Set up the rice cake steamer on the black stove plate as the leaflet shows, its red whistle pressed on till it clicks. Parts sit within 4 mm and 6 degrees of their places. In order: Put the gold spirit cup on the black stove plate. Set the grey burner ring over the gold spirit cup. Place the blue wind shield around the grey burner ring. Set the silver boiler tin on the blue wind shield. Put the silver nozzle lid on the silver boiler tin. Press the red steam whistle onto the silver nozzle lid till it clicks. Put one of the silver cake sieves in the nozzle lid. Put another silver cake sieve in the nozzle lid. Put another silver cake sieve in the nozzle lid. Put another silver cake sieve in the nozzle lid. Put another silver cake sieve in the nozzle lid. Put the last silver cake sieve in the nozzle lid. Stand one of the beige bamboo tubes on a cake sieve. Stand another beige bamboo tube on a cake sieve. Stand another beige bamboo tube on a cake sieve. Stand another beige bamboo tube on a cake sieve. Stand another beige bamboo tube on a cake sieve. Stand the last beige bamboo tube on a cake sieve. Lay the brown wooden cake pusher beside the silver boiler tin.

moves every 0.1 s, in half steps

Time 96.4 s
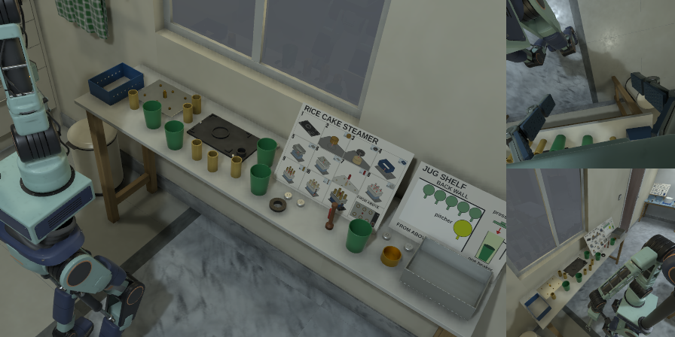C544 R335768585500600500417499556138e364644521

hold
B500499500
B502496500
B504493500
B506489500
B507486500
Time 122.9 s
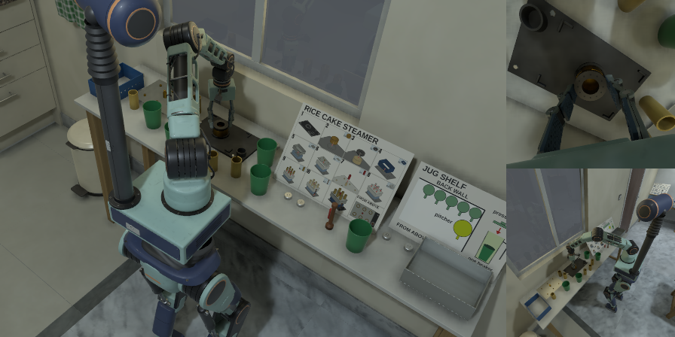C544 R489816642500600500401500485059e461693578

hold
R500506498500502500515
hold
R500506500
hold
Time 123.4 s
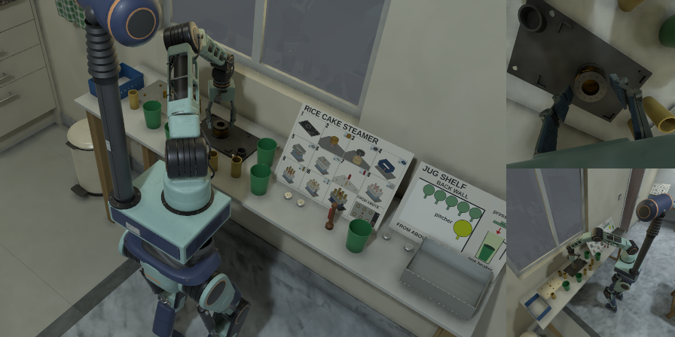C544 R489817642500600500401500486074e462693578

R500496500
R498480501
R493462504500502500460
R474458514500510500460
R451464522500518500460
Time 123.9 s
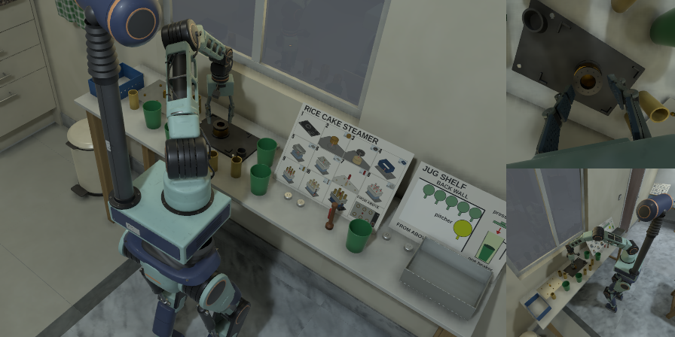C544 R486811643500600500401500489061e460690576

R429470533500526498500
R415472542500532498500
R408474546500534500500e447530505
R408478546500534500500
R405478548500534500500
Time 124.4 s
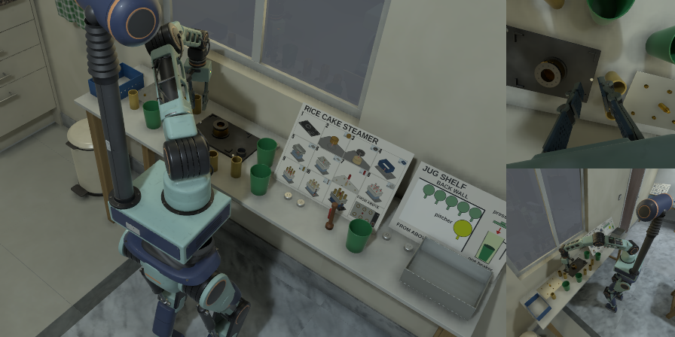C544 R464803654501600500402501518031e447696577

R408482546500534500500
R406484546502534500500
R408486546502534500500
R419488541502530500500
R433492536502528500500
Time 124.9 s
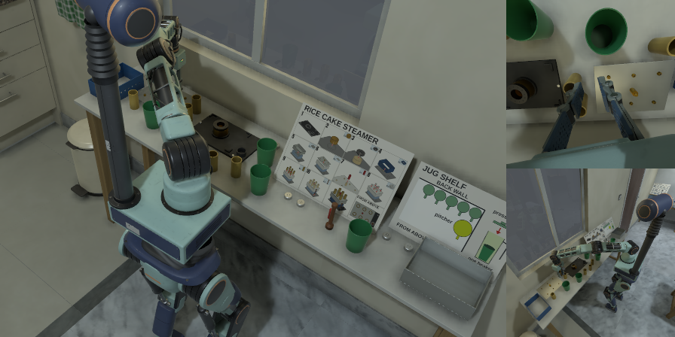C544 R439798666502600499412502547031e441711581

R440494534501524502500
R454498525501516502500
R476504512501510502500e535570515
R491502504
hold
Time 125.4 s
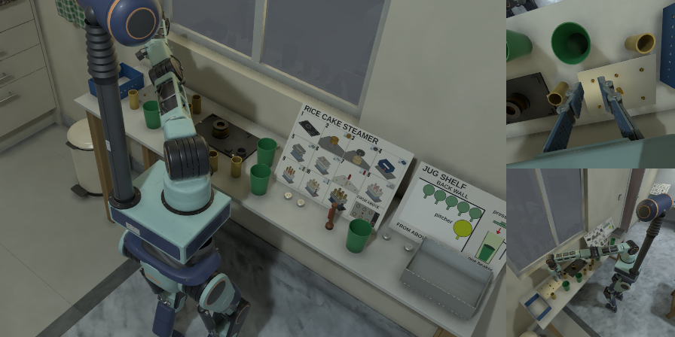C544 R429798671501600500419501559031e448729585

hold
hold
hold
hold
B500501500
B500504500
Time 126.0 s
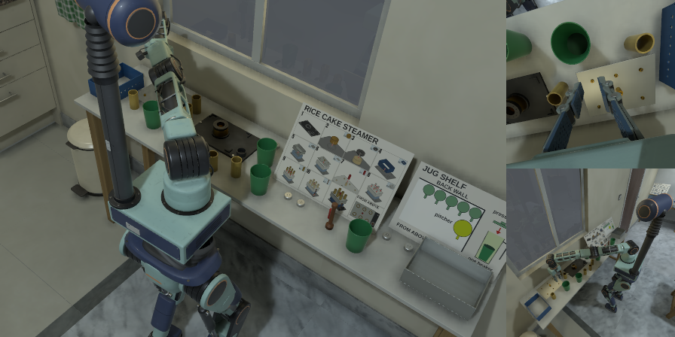C544 R429798671500600500419500559031e448729586

B501508500
B501513500
B501517500
R498500500 B501521500
B501524501
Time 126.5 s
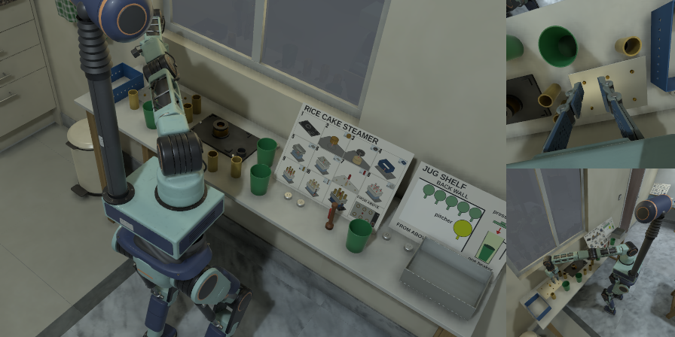C544 R423798676500600500419500559031e442729590

B501526501
B502529500
B502531500
B502534501
B502535501
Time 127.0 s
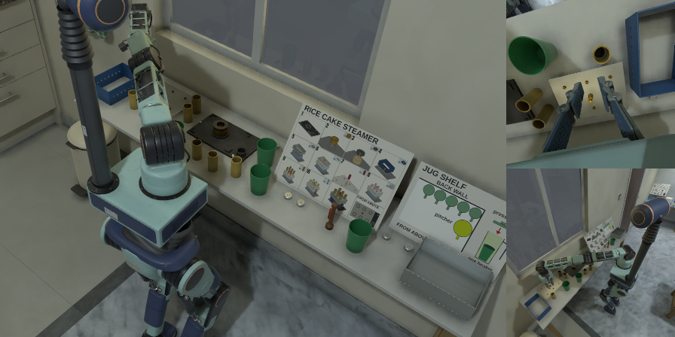C544 R409798686500600500419500558031e429729600

B502538500
B502539500
B502539501
B503538501
B503538500
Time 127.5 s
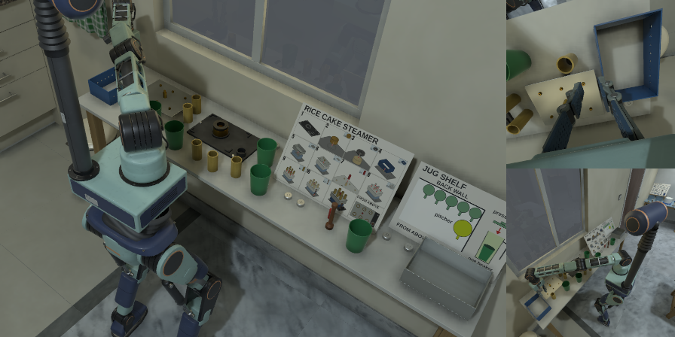C544 R392798698500600500419500558031e412729612

B502537500
B502535501
B502534501
B502532500
B501530500
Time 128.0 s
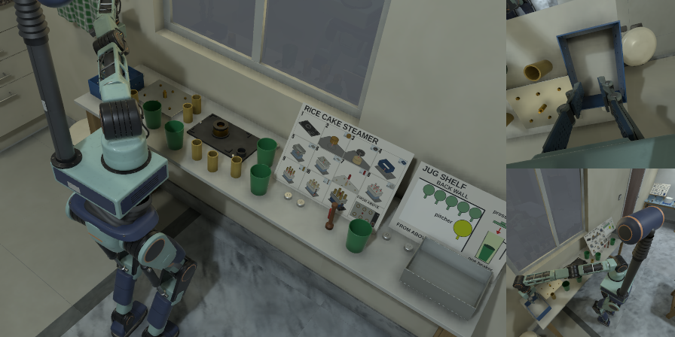C544 R377798710500600500419500558031e396729624

B501527500
B501524501
B502520501
B501516500
B501513500
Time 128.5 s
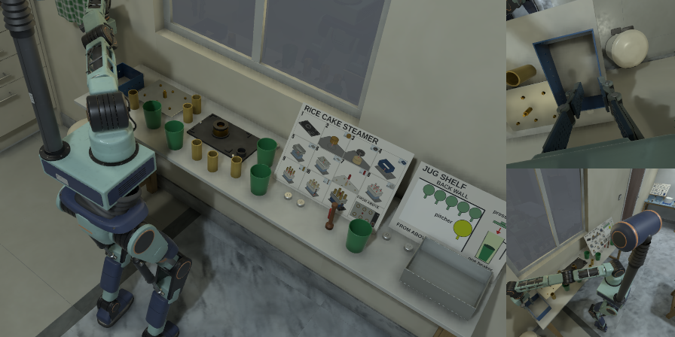C544 R367798716500600500419500558031e386729631

B500509500
B500505500
hold
hold
hold
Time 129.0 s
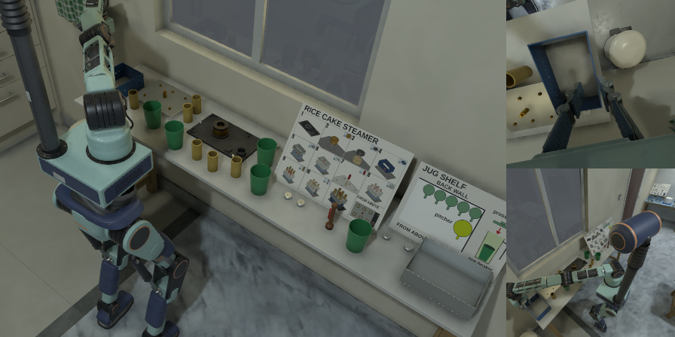C544 R365798718500600500419500558031e384729632

R510502494
R520502485500502500500
R527500474
R542500463500502500500
R558502451500504500500
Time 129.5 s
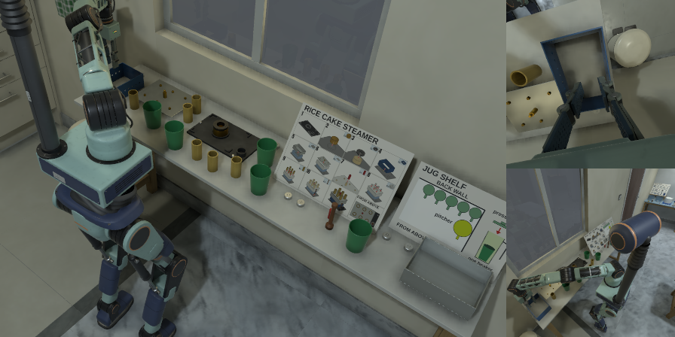C544 R373799712500600500420500559031e378710627

R564502444500504500500
R564504442499504498500
R556510452499504498500
R542516465498504500500
R521512483
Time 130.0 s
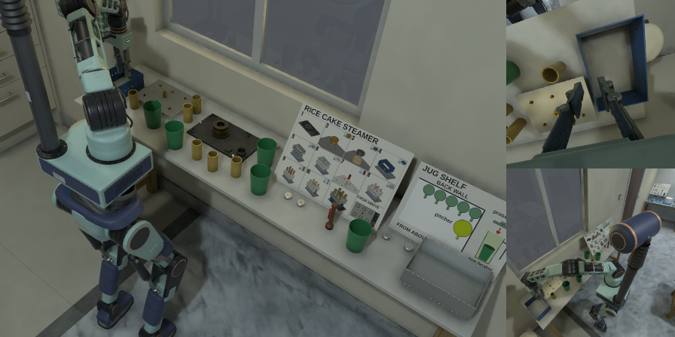C544 R387801700500600500422499562031e378694621

R505504495
hold
hold
R502524500
R502546500e491528510
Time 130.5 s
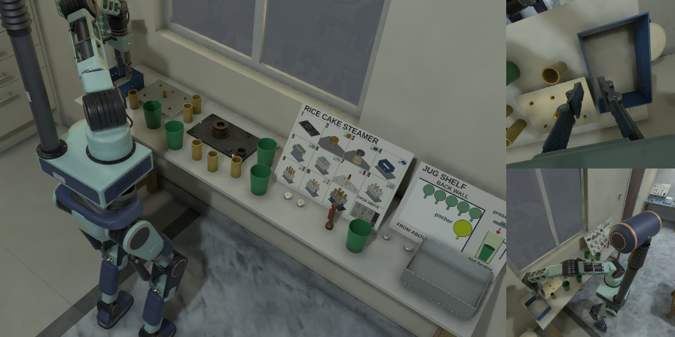C544 R387804700500600500422500562031e378695621

R500558500500500498500
R500558500
R500546500
R502536500
R500518500
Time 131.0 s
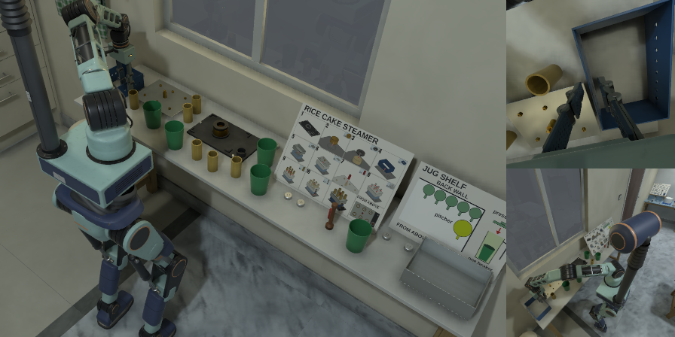C544 R387817700501600500422501562031e377702624

R500506500
hold
R500500500500500500468
hold
hold
hold
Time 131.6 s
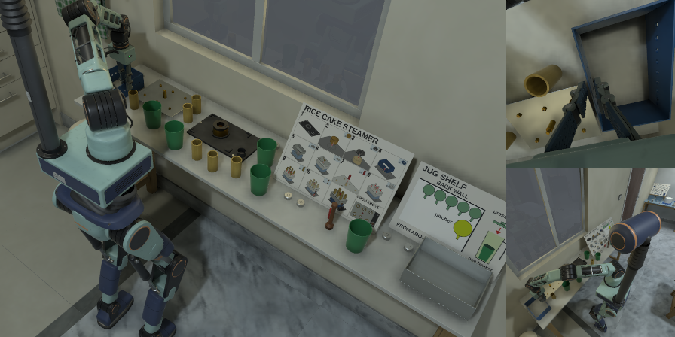C544 R387817700501600500422501562010e377703624

hold
hold
hold
hold
hold
hold
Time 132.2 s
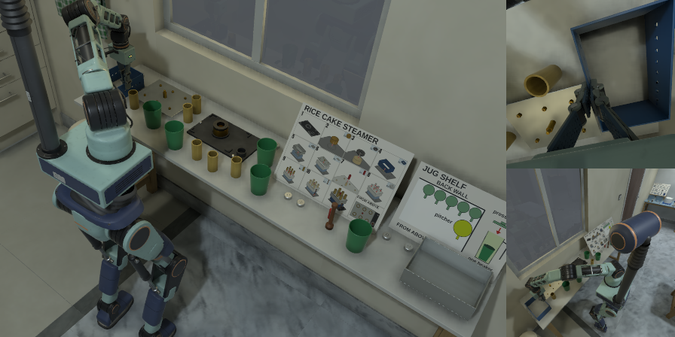C544 R387817700501600500422501562002e377703624

R500474500
R502446499500502500500
R511420490500508500500
R526408480500514500500
R544410466500522502500
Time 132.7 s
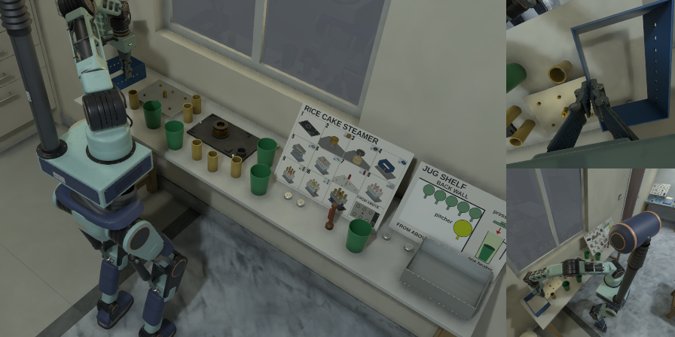C544 R391800697501600500427501568002e378692620

R559424455500530502500
R569442450500536500500
R572456446500538500500e511450466
R572468444500538500500e509460471
R572476444500536500500
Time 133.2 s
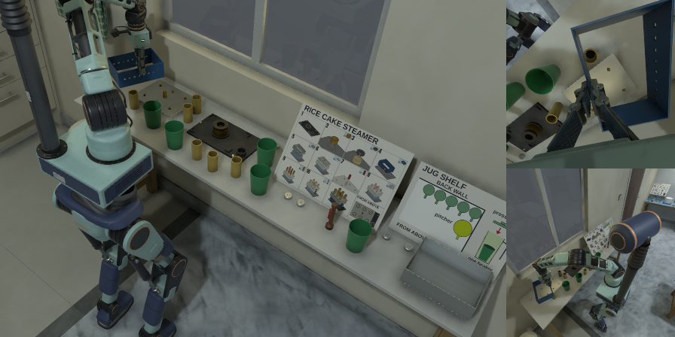C544 R410787683501600500454500589002e381677610

R572484444498538500500
R574488445498538500500
R574492445500538500500
R572496444500536500500
R573498442500536498500
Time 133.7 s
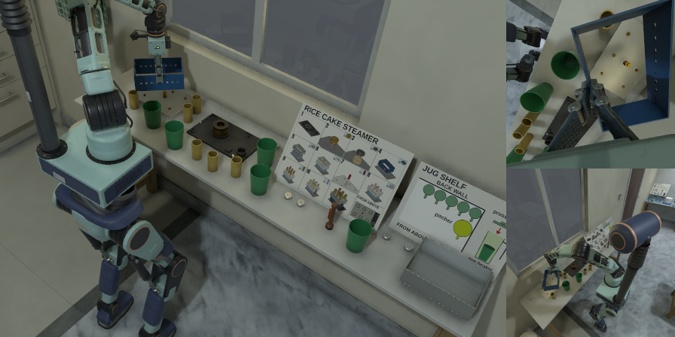C544 R430785667501600499487501599002e387669605

R572500446500536498500e516490494
R570504446500538500500e517494498
R572506446500538500500
R574508445500536498500
R572510444500536498500
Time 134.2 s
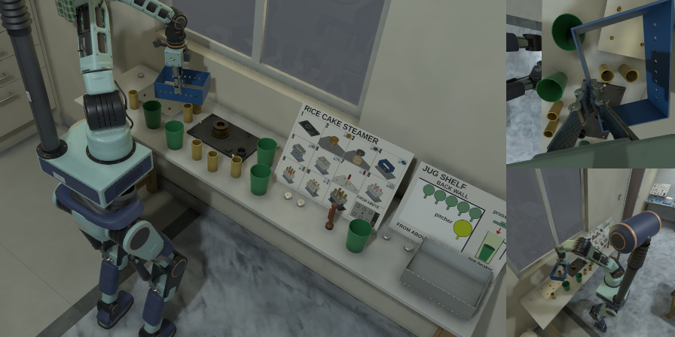C544 R449787652501600499522501597002e393667605

R570512446500538500500
R572514444500538500500
R572516446500536498500e531510514
R570518446500536498500e533514517
R559520455500530498500e533514517
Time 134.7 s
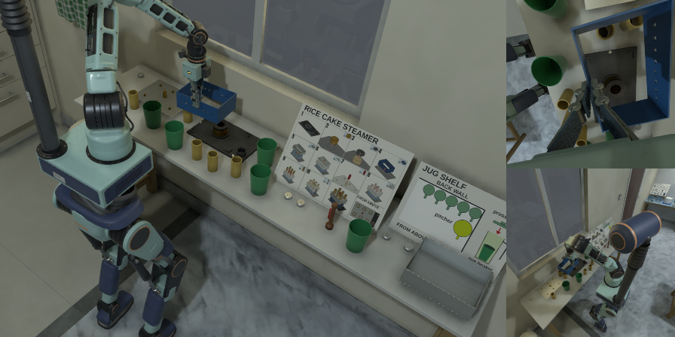C544 R468792638500600498554501584002e403669608

R548520465500524498500e530512514
R526512480e516508508
R508504494500504498500
R500498500
hold
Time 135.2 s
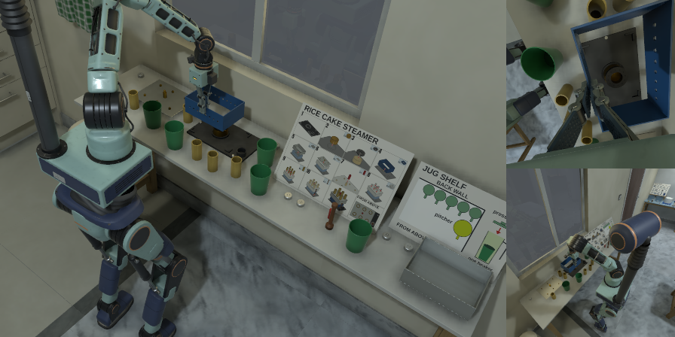C544 R473794634501600498561501579002e407672610

R500502498
R511524490504500499500
R521550483
R526566478504500499500
R526566480505500497500
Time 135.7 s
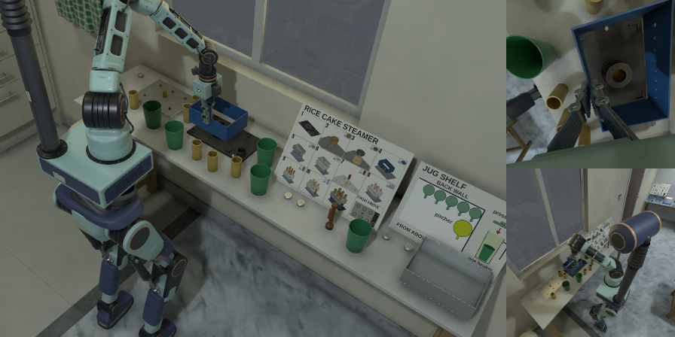C544 R478806630501600501561499579002e413675613

R516550486
R508534492
R502522499
R500516500
R500510500500500500500
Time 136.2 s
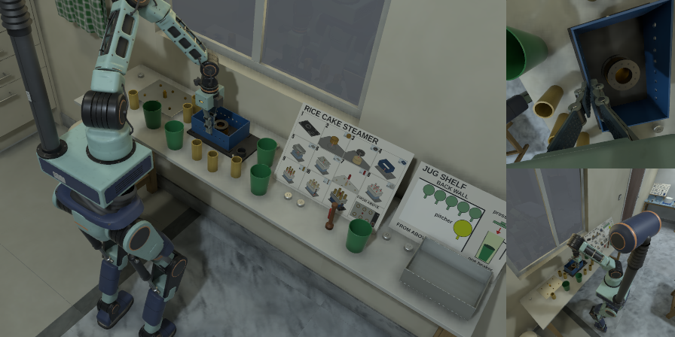C544 R479814629502600501561498579002e419679616

R500506500498500501500
hold
hold
R500502500500500500517
hold
